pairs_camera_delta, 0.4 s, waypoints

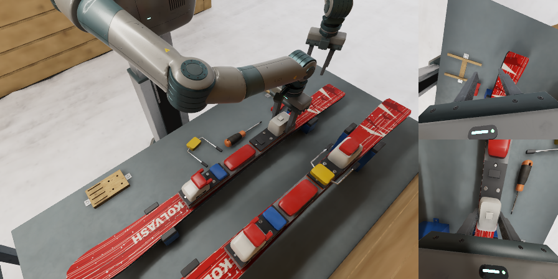R 269 -59 875, 5 58 81, -62 -62 48, 55. L 444 -298 994, 4 58 81, 91 31 -27, 60. Base. Camera 801, -4 -58 -81

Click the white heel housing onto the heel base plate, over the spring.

R: position x=+1 y=+4 z=+5 rotation rx=+0.3 ry=+0.0 rz=+0.0 grip=-10 | L: position x=+2 y=+2 z=+0 rotation rx=+0.1 ry=-0.1 rz=+0.0 | base forward=+0 left=+0 turn_left=+0.0
